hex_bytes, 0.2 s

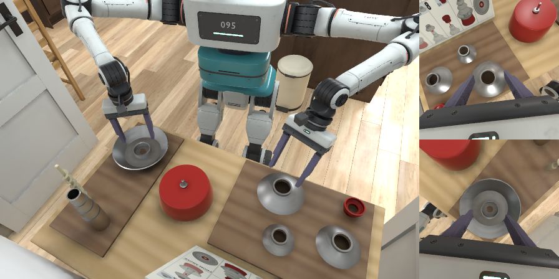R -293 712 590, 1 100 -6, -99 0 -14, 90. L 184 689 414, -34 89 -32, -69 0 72, 84. Base. Camera 1587, -5 78 62, 100 6 0

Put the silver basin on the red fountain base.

80D81F8D78008008004C07AE7C48BB800800800584800800800
